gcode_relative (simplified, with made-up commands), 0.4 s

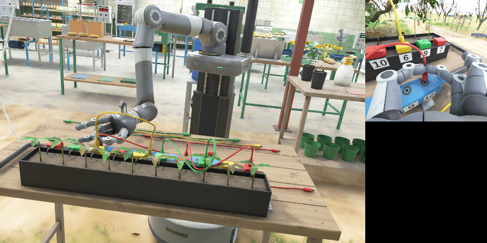R 768 -159 79, 97 -15 -21, -16 -99 0, 0, tips 0 -14 159, 30 94 176, 0 8 161, -30 102 174. Base. Camera 1640 534 572, -87 -36 -34, -41 91 9

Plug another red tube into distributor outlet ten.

G91 G1 X-8.4 Y0.8 Z-5.1
M100 (thumb) 0.0 1.1 -1.6
M100 (middle) 0.0 -2.8 -1.7
